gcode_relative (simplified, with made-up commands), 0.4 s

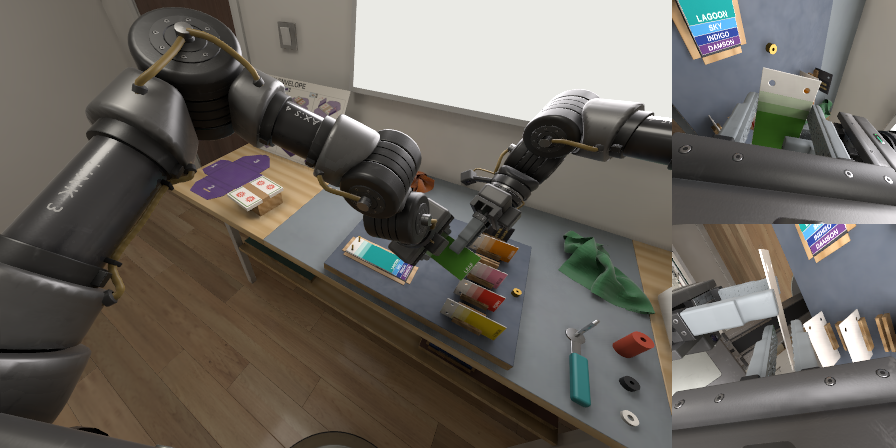R 499 -177 967, -51 51 -70, 50 -49 -72, 18. L 513 -134 960, 49 -49 -72, 51 -51 69, 57. Base. Camera 132 12 1351, 71 11 -69, 15 -99 0

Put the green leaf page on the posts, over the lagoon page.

T1 G91 G1 X-22.4 Y-29.6 Z1.0 A-9.2 B-11.5 C7.0 S17.8
T2 G91 G1 X21.0 Y41.6 Z-20.7 A8.3 B10.3 C6.6 S53.3
